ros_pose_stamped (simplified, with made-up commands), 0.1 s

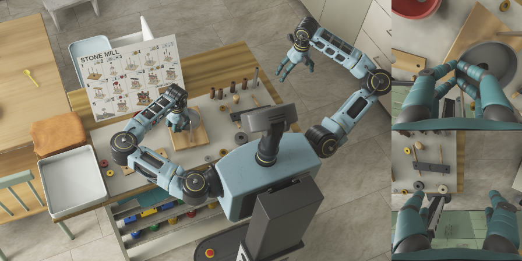R 403 -321 301, 0 0 -100, 0 -100 0, 112, tips 19 -66 131, 19 66 131, -19 66 131, -19 -66 131. L 468 150 89, 3 0 -100, 38 -93 1, 0, tips 18 6 129, 19 -5 130, -19 -5 130, -19 7 130. Base. Camera -529 487 1649, 51 -21 -83, -38 -92 1
right_pose: {position: {x: 0.4029, y: -0.3213, z: 0.3011}, orientation: {x: 1.000, y: -0.002, z: -0.002, w: 0.001}}
right_gripper: {position: 0.1117}
right_thumb: {thumb_x: 0.0186, thumb_y: -0.0659, thumb_z: 0.1312}
right_index: {index_x: 0.0186, index_y: 0.0657, index_z: 0.1312}
right_middle: {middle_x: -0.0186, middle_y: 0.0657, middle_z: 0.1312}
right_ring: {ring_x: -0.0186, ring_y: -0.0657, ring_z: 0.1312}
left_pose: {position: {x: 0.4675, y: 0.1497, z: 0.0889}, orientation: {x: 0.981, y: 0.193, z: 0.014, w: 0.004}}
left_gripper: {position: 0.0000}
left_thumb: {thumb_x: 0.0183, thumb_y: 0.0060, thumb_z: 0.1294}
left_index: {index_x: 0.0186, index_y: -0.0053, index_z: 0.1301}
left_middle: {middle_x: -0.0186, middle_y: -0.0050, middle_z: 0.1299}
left_ring: {ring_x: -0.0186, ring_y: 0.0067, ring_z: 0.1299}
base: {forward: 0.0000, left: 0.0000, turn_left: 0.000}

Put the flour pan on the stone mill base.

right_pose: {position: {x: 0.4030, y: -0.3214, z: 0.3010}, orientation: {x: 1.000, y: -0.002, z: -0.001, w: 0.001}}
left_pose: {position: {x: 0.4678, y: 0.1503, z: 0.0644}, orientation: {x: 0.981, y: 0.193, z: 0.016, w: 0.007}}
left_thumb: {thumb_x: 0.0202, thumb_y: -0.0191, thumb_z: 0.1133}
left_index: {index_x: 0.0166, index_y: 0.0347, index_z: 0.0911}
left_middle: {middle_x: -0.0206, middle_y: 0.0340, middle_z: 0.0939}
left_ring: {ring_x: -0.0206, ring_y: -0.0333, ring_z: 0.0930}
base: {forward: 0.0000, left: 0.0001, turn_left: 0.000}
